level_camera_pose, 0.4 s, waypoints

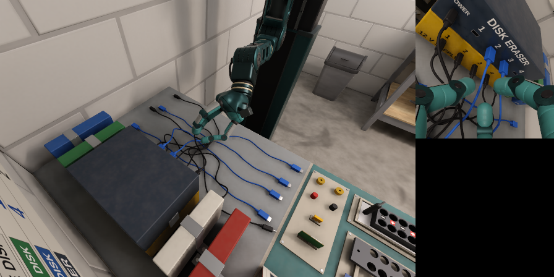R -9 408 361, -75 48 -46, -66 -40 64, 25, tips 0 -21 152, 18 10 152, -18 11 152. Base. Camera 542, 2 77 64, 100 -3 0
R498602340425548454434460564025t500500500i500500500m500500500 B500500500

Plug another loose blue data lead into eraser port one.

R486606360417555489464462585026t500501500
